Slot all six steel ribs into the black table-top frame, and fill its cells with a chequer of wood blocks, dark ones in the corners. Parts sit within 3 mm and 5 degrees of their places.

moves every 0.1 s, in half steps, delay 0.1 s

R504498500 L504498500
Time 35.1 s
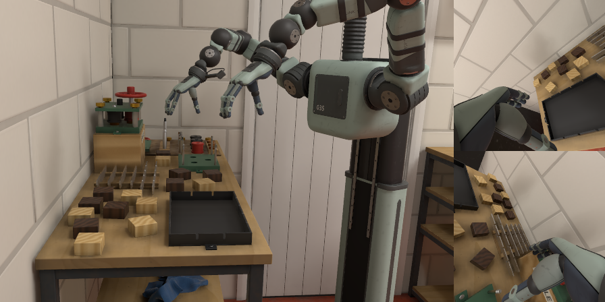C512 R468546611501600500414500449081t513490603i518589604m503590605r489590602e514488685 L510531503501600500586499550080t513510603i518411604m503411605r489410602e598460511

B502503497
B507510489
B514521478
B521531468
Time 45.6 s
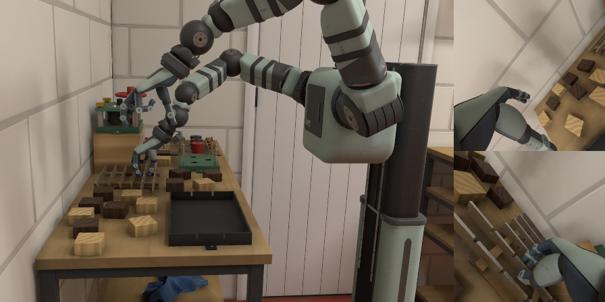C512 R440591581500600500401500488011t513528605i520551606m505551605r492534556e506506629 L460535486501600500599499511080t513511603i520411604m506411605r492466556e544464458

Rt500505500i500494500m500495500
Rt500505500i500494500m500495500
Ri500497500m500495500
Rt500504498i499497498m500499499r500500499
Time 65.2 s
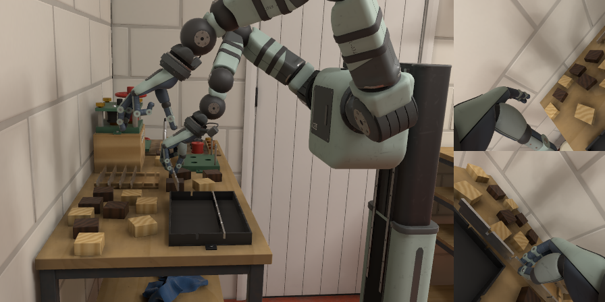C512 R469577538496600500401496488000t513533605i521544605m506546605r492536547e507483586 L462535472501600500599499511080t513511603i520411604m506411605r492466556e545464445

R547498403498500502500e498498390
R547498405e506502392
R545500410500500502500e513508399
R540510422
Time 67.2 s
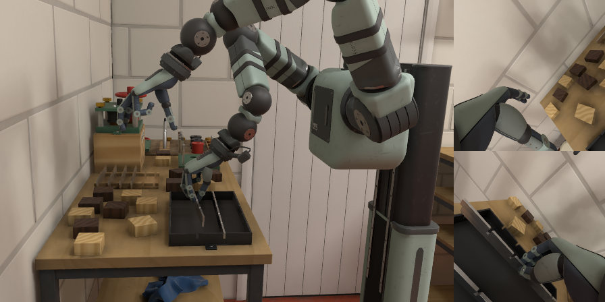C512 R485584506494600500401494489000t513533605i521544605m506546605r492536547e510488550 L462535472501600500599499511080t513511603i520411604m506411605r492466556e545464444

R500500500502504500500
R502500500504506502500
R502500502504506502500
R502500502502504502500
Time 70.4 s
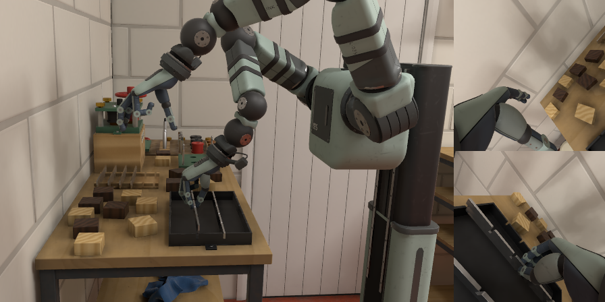C512 R484588506497600502401497487000t513533604i520545606m505545605r492536547e508490550 L462535472501600500599499511080t513511603i520411604m506411605r492466556e545464444

R504498502500502502500
R504500500500502504500
R504504500502502504500
R502508502
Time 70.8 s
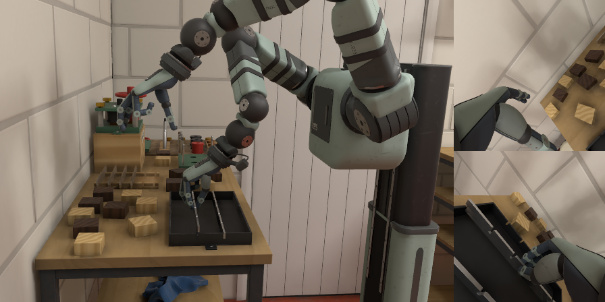C512 R484589506495600502401496488000t513533604i520545606m505545605r492536547e509491548 L462535472501600500599499511080t513511603i520411604m506411605r492466556e545464444

R502510502
R502510502
R502508502
R502508502
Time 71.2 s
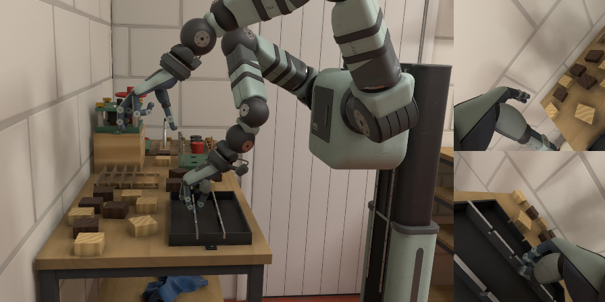C512 R484591506495600503401496488000t513533604i520545606m505545605r492536547e508493547 L462535472501600500599499511080t513511603i520411604m506411605r492466556e545464444

R502506502
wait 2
Rt501508497i499495498m500497498
Rt500502500i500499500m500499500
Rt500499500i500501500m500501500
R502496502
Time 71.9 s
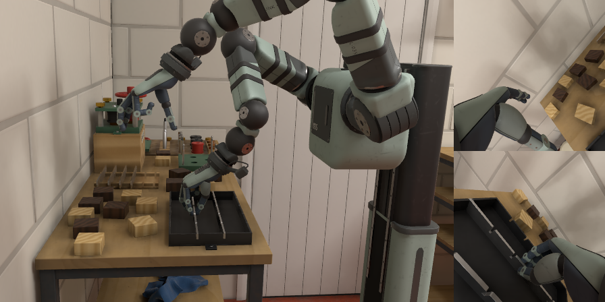C512 R484592505495600503401495488002t513531605i521545606m505546605r492536547e508493546 L462535472501600500599499511080t513511603i520411604m506411605r492466556e545464444

R502480504t500499500i500501500m500501500
R498462508i500501500m500501500
R484454531t500496500i500504500m500504500e495470550
R465456558i499506500m500505500r500499503
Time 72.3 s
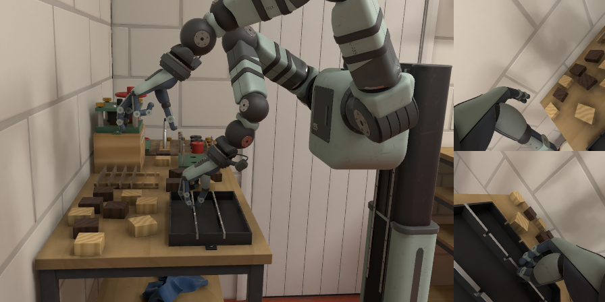C512 R483586508495600503401495488005t513530605i521547606m505548605r492536547e508489552 L462535472501600500599499511080t513511603i520411604m506411605r492466556e545464444

R450472579r500498505
R443488591r500498505
R441498593498500498500t500499500r500499505
R441500593m501501500
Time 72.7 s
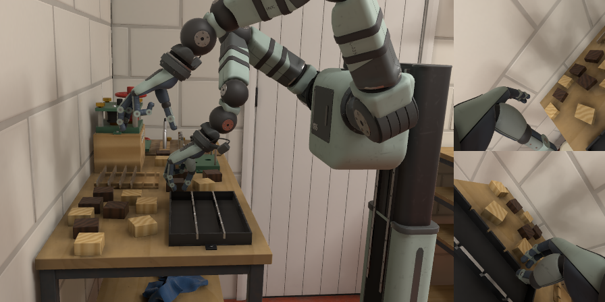C512 R470582526496600502401496488013t513527605i520552606m505552605r492533553e505485573 L462535472501600500599499511080t513511603i520411604m506411605r492466556e545464444

R441498593500500498500e495514604
R441498593500500498500
R441500593500500496500r500500501
R441500591
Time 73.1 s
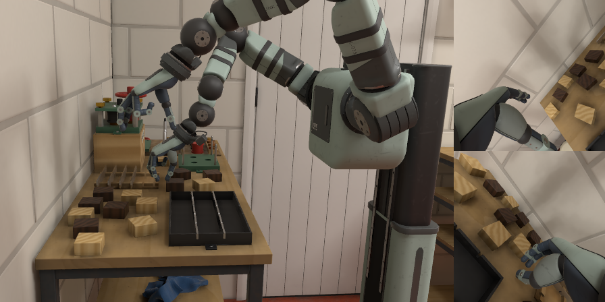C512 R457582546498600501401498488014t513527605i520552606m506552605r492533555e506488594 L462535472501600500599499511080t513511603i520411604m506411605r492466556e545464444

R441498591498500498500
R441498591498502498500
R441498591
R443500589500500498500
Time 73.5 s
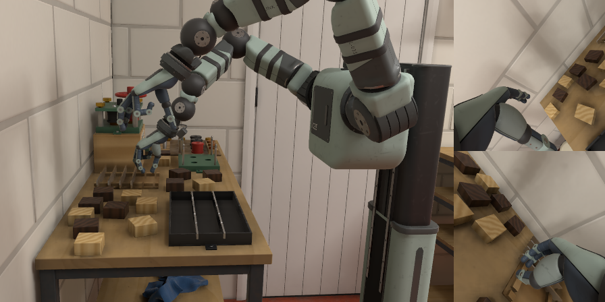C512 R443582565499600500401499489014t513526605i520552606m506552605r492533556e509492607 L462535472501600500599499511080t513511603i520411604m506411605r492466556e545464444

R448502581e504528532
R457504566
R474512541
R487518521
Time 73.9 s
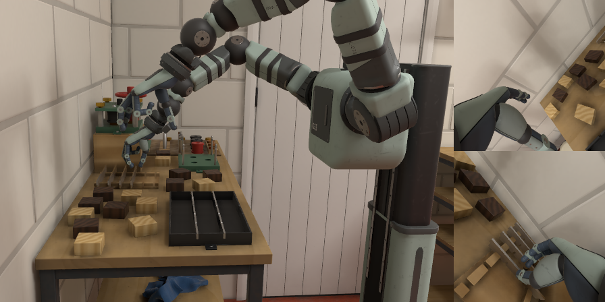C512 R433584580500600500401500488014t513526605i520552606m506552605r492533556e510497613 L462535472501600500599499511080t513511603i520411604m506411605r492466556e545464444

R496514506
hold
hold
hold
hold
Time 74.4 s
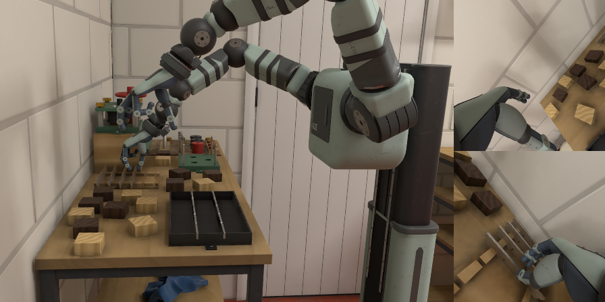C512 R432586581500600500401500488014t513526605i520552606m506552605r492533556e509498613 L462535472501600500599499511080t513511603i520411604m506411605r492466556e545464444

hold
R504498496
hold
hold
hold
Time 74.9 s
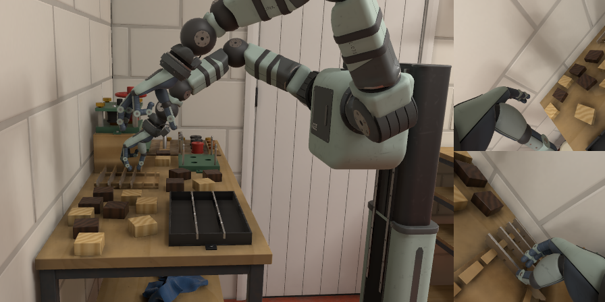C512 R433586580500600500401500488014t513526605i520552606m506552605r492533556e509498613 L462535472501600500599499511080t513511603i520411604m506411605r492466556e545464444

R500510500
R496522500
R498524500
R500520500
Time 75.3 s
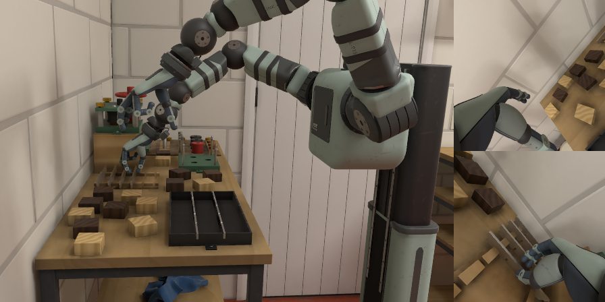C512 R432590580500600500401500488014t513526605i520552606m506552605r492533556e508500612 L462535472501600500599499511080t513511603i520411604m506411605r492466556e545464444

hold
hold
R504498498
hold
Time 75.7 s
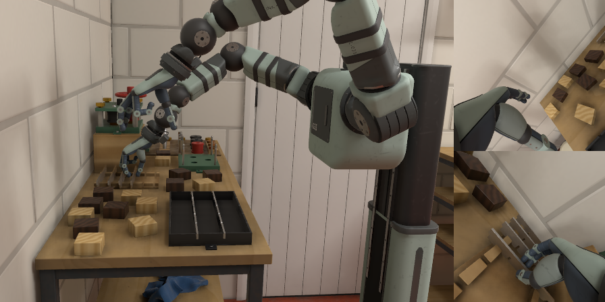C512 R432591580500600500401500488014t513526605i520552606m506552605r492533556e507501612 L462535472501600500599499511080t513511603i520411604m506411605r492466556e545464444

Rt500502500i500497500m500498500
Rt500505500i500493499m500495500
R502498500t500505500
Rt500505500i500494500m500495500
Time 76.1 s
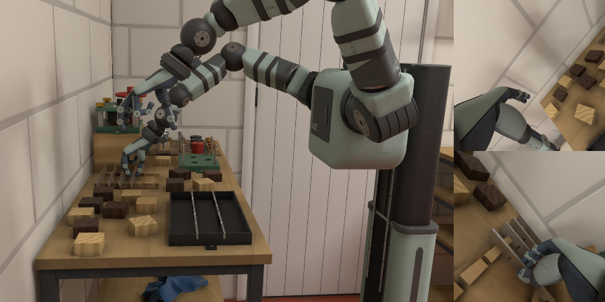C512 R432591580500600500401500488005t513530605i520547605m506548605r492533556e507501612 L462535472501600500599499511080t513511603i520411604m506411605r492466556e545464444

Rt500505500i500496500m500495500
Rt499500500i500499500m500495500
Rt500504498i499498499m499499499
Rt501509497i499496498m499498498r500501498
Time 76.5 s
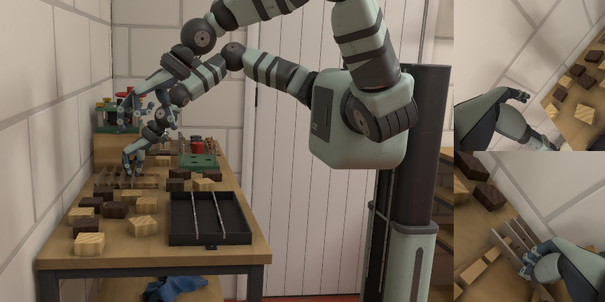C512 R432591580500600500401500488002t513531605i520545606m506545606r492533556e507501612 L462535472501600500599499511080t513511603i520411604m506411605r492466556e545464444

Rt501513495i499494498m499497497r500500497
R502498500500498500500m500496498
Rr500500498
Ri498493497m500495498r500500498
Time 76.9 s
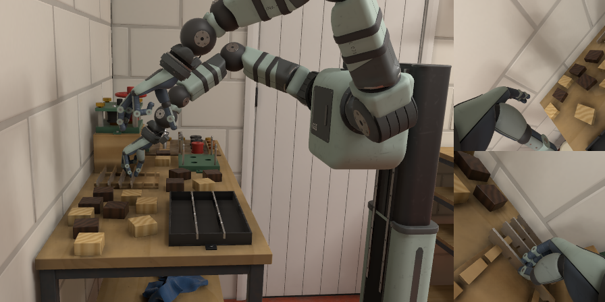C512 R432591580500600500401500488000t513533604i521545606m505546605r492534553e507501612 L462535472501600500599499511080t513511603i520411604m506411605r492466556e545464444

R502496498r500500498
R502488498r500500498
R502476498
R504458498r500500498
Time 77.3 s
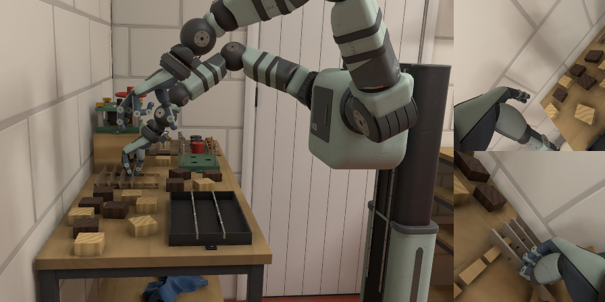C512 R432589580500600500401500488000t513533604i520545605m505545605r492534550e508500612 L462535472501600500599499511080t513511603i520411604m506411605r492466556e545464444

R506442496
R515442483500498500500
R528456464500492500500r500501498
R536472452500486500500
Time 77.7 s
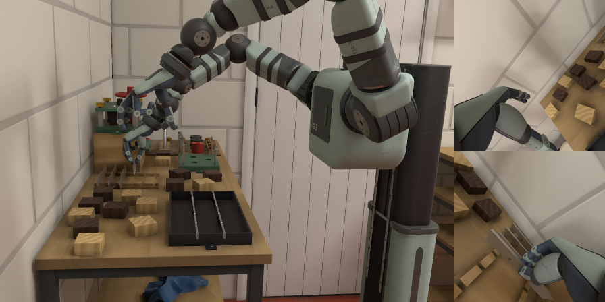C512 R435579577500600500401500485000t513533604i520544605m506545605r492534548e511493612 L462535472501600500599499511080t513511603i520411604m506411605r492466556e545464444

R539488448500482500500
R543496444500476500500e502498502
R543498444500470502500r500501500e502500506
R541498446498464502500
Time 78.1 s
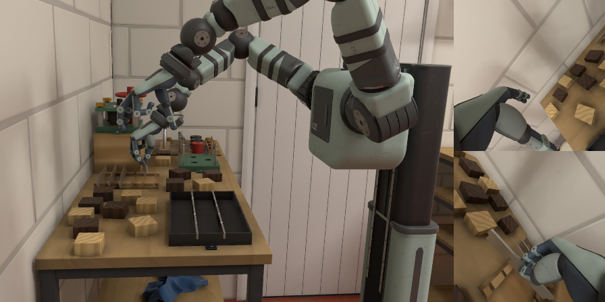C512 R443577565499600500405499468000t513533604i520544605m506545605r492535547e512491613 L462535472501600500599499511080t513511603i520411604m506411605r492466556e545464444

R541498444498462500500
R543498444498462500500
R543498444498460500500
R543498446498460500500
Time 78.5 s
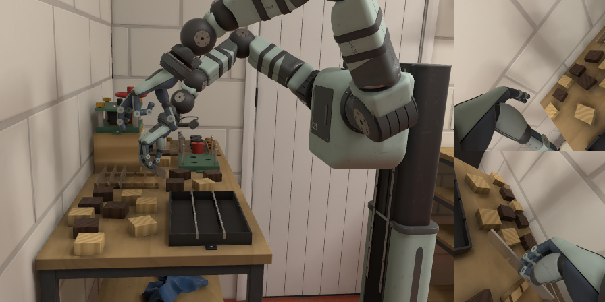C512 R452577553499600498419498442000t513533604i520544605m505545605r492536547e513490613 L462535472501600500599499511080t513511603i520411604m506411605r492466556e545464444

R543498444498462502500
R543498444498462502500
R541498446500462500500
R541498446500462500500
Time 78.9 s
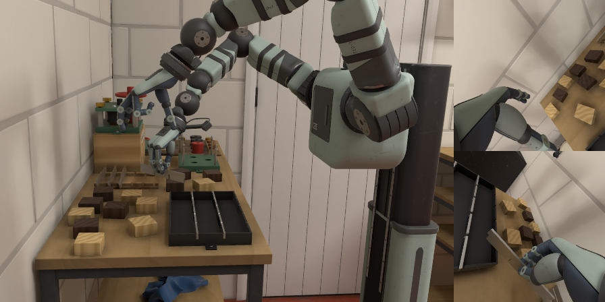C512 R461577541499600497439497421000t513533604i520544605m506545605r492536547e511490610 L462535472501600500599499511080t513511603i520411604m506411605r492466556e545464444

R543498444498462500500
R543498446498462500500
R543498446498460502500e485508475
R543498446498460502500e485506473
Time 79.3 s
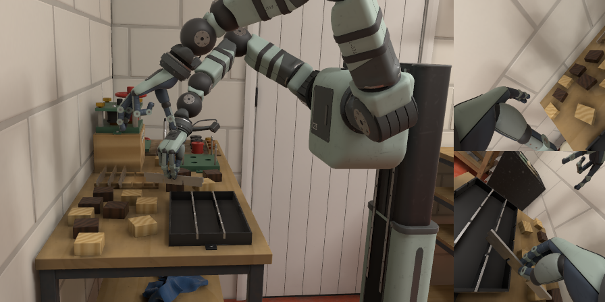C512 R470577529499600496465496407000t512533604i520544605m506545605r492536547e509490605 L462535472501600500599499511080t513511603i520411604m506411605r492466556e545464444

R543498446498462500500e482506467
R541496444500462500500e482504461
R541498444500462500500e482506457
R541498446498468500500e486502457
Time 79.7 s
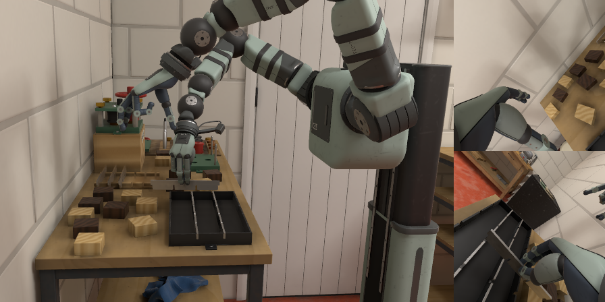C512 R479577517501600495493495400000t512533604i520544605m506545605r492536547e505490597 L462535472501600500599499511080t513511603i520411604m506411605r492466556e545464444

R541498446498474502500e488500457
R543500446498480502500
R543504446498484500500t502511497m499495497
R538512452500490500500
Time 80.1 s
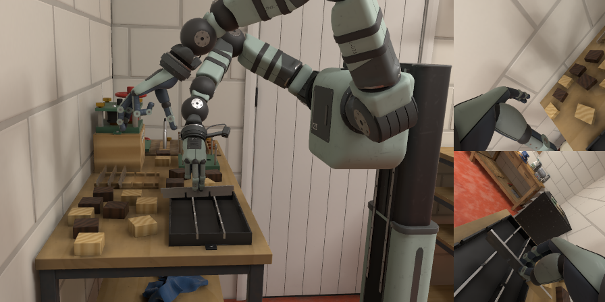C512 R488578505501600494510494401000t512533604i520544605m505545605r492536547e503491588 L462535472501600500599499511080t513511603i520411604m506411605r492466556e545464444

R532520458
R521528475
R511526489
R504516500
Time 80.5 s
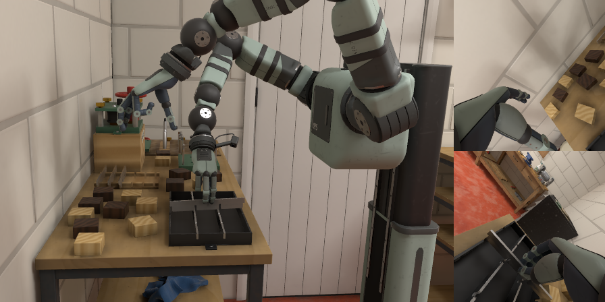C512 R493584499501600494511494401000t513533605i520544605m505545605r492536547e501494581 L462535472501600500599499511080t513511603i520411604m506411605r492466556e545464444

R502504502
hold
hold
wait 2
R500498504
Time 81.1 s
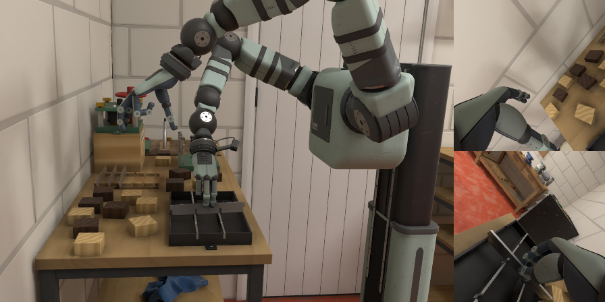C512 R493584499501600494511494401000t513533605i520544605m505545605r492536547e501494581 L462535472501600500599499511080t513511603i520411604m506411605r492466556e545464444

hold
hold
hold
hold
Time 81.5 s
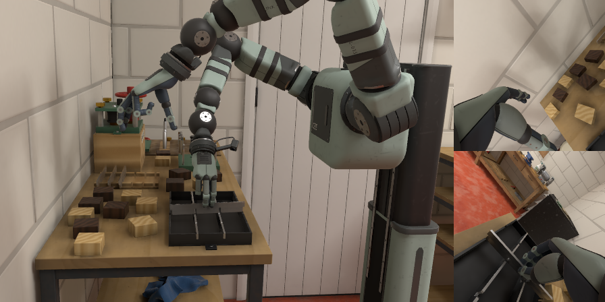C512 R493584499501600494511494401000t513533605i520544605m505545605r492536547e501494581 L462535472501600500599499511080t513511603i520411604m506411605r492466556e545464444

hold
R502498500502500502500
R502498498504502502500
R502498498504504502500
hold
R502500500502500502500
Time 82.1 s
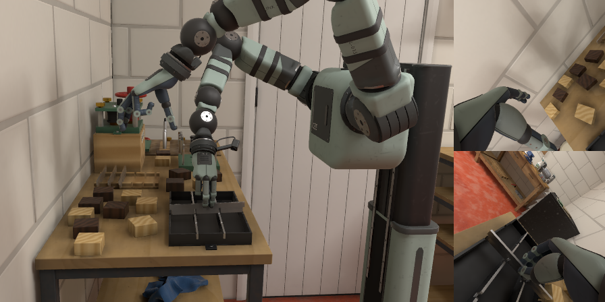C512 R493584499500600497510497401000t513533605i520544605m505545605r492536547e501493580 L462535472501600500599499511080t513511603i520411604m506411605r492466556e545464444

R500506500
R500510500
R502510502
R504510502
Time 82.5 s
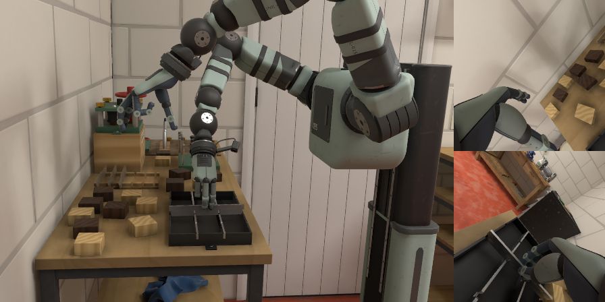C512 R493586499499600497510498401000t513533605i520544605m505545605r492536547e501494578 L462535472501600500599499511080t513511603i520411604m506411605r492466556e545464444

R504510502
R502510500
R502510500
R502510502
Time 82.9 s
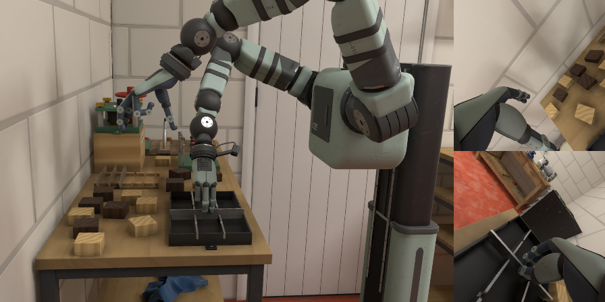C512 R493589499499600497510498401000t513533605i520544605m505545605r492536547e500496578 L462535472501600500599499511080t513511603i520411604m506411605r492466556e545464444

R502508502
R504510502
R504510500
hold
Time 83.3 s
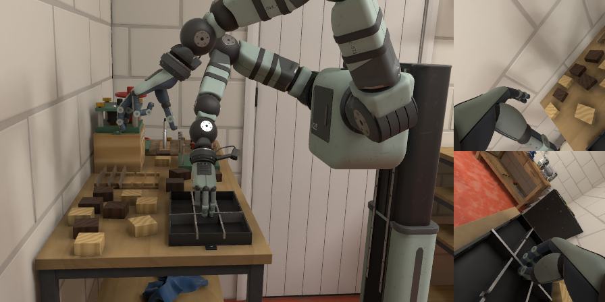C512 R493591499499600497510497401000t513533605i520544605m505545605r492536547e499497577 L462535472501600500599499511080t513511603i520411604m506411605r492466556e545464444

R502502502t503512495m500496498
hold
hold
R502498500
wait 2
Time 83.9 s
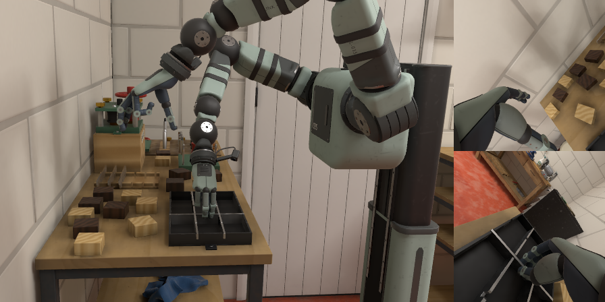C512 R493591499499600497510497401001t513531605i520545605m505545605r492536547e499497577 L462535472501600500599499511080t513511603i520411604m506411605r492466556e545464444

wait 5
R502500502t501508497i499495498m500497499
R502502502t500502500i500499500m500499500
Rt500499500i500501500m500501500
R502500502
R500484502i500501500m500501500
R496466506500502500500t500499500i500501500m500501500
R481454521498506500500t500497500i500504500m500503500
R462456540500510500500t500496500i500506500m500505500r500499503
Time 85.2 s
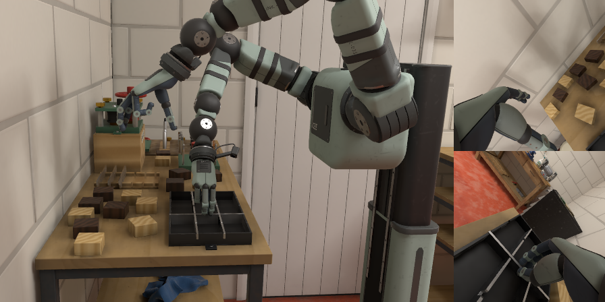C512 R492587499499600497509497400004t513530604i520546605m505547605r492536547e501493580 L462535472501600500599499511080t513511603i520411604m506411605r492466556e545464444

R447472555500520500500r500498505
R439490561500528500500m500503500r500498505
R435496563500534500500t500499500r500499505
R437498563500538500500
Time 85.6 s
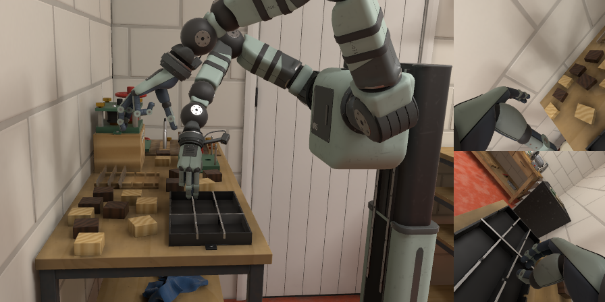C512 R479582511499600497492497400012t513527604i520552605m505552605r492533552e503491590 L462535472501600500599499511080t513511603i520411604m506411605r492466556e545464444

R439498563500538500500
R437498563500538500500
R439498561500538500500e504512532
R437500561500538500500e503514528
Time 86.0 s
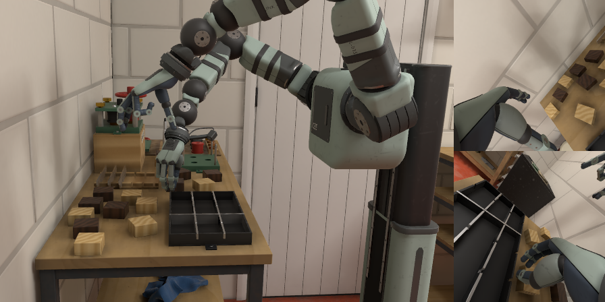C512 R465582525499600498464497407013t513527604i520552605m505552605r492533555e505492599 L462535472501600500599499511080t513511603i520411604m506411605r492466556e545464444

R437500561500538498500r500500501e503512522
R437498561502540498500e501510516
R439498561502540500500e501508512
R439498561500538502500
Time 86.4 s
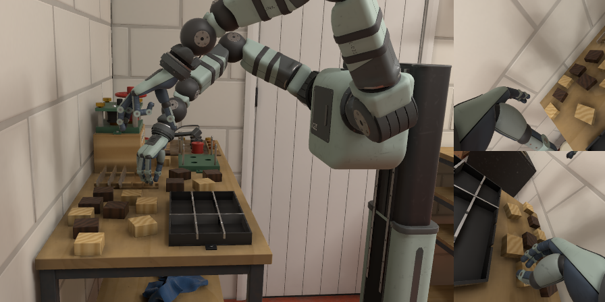C512 R451582538500600499438499422013t513527604i520552605m505552605r492533556e506494603 L462535472501600500599499511080t513511603i520411604m506411605r492466556e545464444

R439498561500538500500
R439498561500538500500
R437498561502538500500
R437498561502538500500
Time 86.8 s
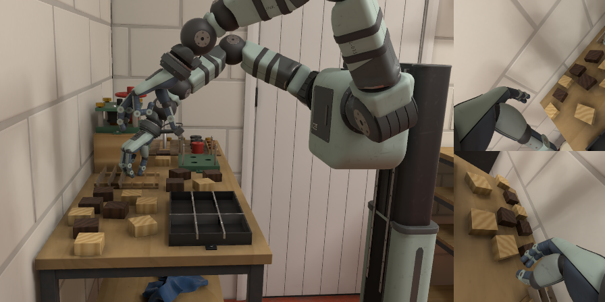C512 R437582552499600499418499443013t513527604i520552605m505552605r492533556e505497603 L462535472501600500599499511080t513511603i520411604m506411605r492466556e545464444

R439498561500540500500
R439498561500540500500
R437498561500538500500
R441500559502534500500
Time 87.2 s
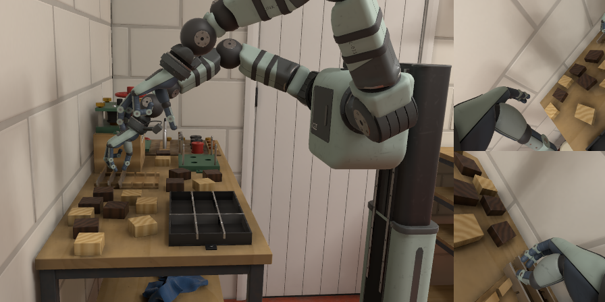C512 R422582565500600499405500469013t513527604i520552605m505552605r492533556e502501600 L462535472501600500599499511080t513511603i520411604m506411605r492466556e545464444

R443502557502528500500
R450506549500518502500
R468514534500510502500
R485520517500506502500
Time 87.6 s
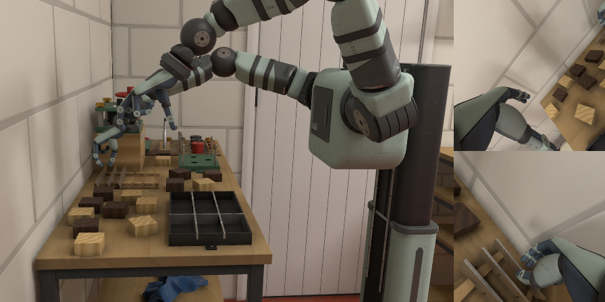C512 R410583576500600500401500487013t513527604i520552605m505552605r492533556e498508595 L462535472501600500599499511080t513511603i520411604m506411605r492466556e545464444

R496514504
hold
hold
hold
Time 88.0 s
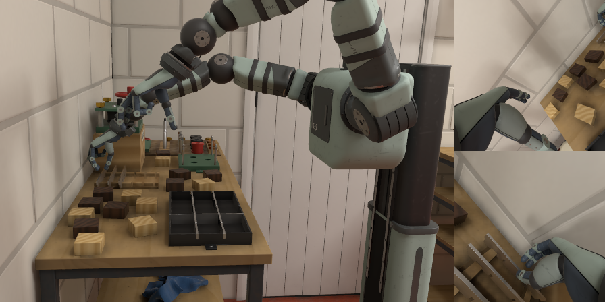C512 R408586578500600500401500488013t513527604i520552605m505552605r492533556e498510595 L462535472501600500599499511080t513511603i520411604m506411605r492466556e545464444

hold
R504498500
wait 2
R504508500500498498500
R504518500
R502524500
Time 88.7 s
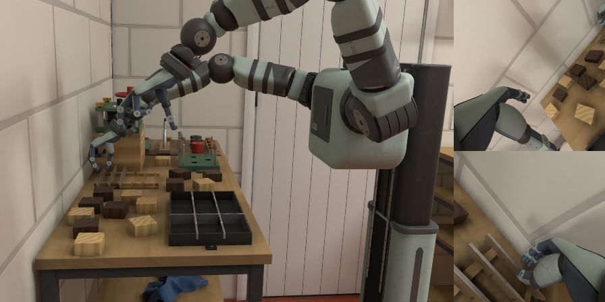C512 R409587578500600500401500488013t513527604i520552605m505552605r492533556e497511594 L462535472501600500599499511080t513511603i520411604m506411605r492466556e545464444

R500518500
R502510500
hold
hold
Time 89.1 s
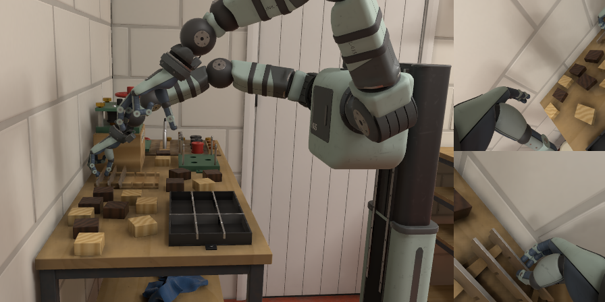C512 R408591578501600500401501487013t513527604i520552605m505552605r492533556e497513594 L462535472501600500599499511080t513511603i520411604m506411605r492466556e545464444

Rt500502500i499498500m500499501
Rt500505500i499495500m500496501
Ri500494500
Rt500505500i500494500m500494500
Rt500504500i500494500m500494500
